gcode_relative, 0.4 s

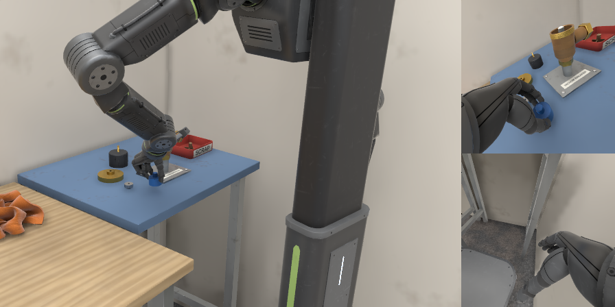R 106 -242 635, -7 36 -93, 98 -15 -13, 81, tips 13 -10 103, 18 89 104, 3 90 105, -11 90 102, -24 88 86. L 336 184 868, 3 -31 -95, -99 -12 1, 30, tips 12 -16 104, 21 -58 105, 5 -59 105, -8 -34 49, -18 -33 44. Base. Camera -701 929 1402, 67 -66 -34, -69 -72 6

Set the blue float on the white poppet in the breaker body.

T2 G91 G1 X1.4 Y-1.9 Z13.2 A0.0 B0.0 C0.0 S15.7
T2 M100 (thumb) 0.8 -0.9 -0.9
T2 M100 (ring) 0.1 -0.4 -1.1
T2 M100 (little) -0.3 -0.9 -0.9
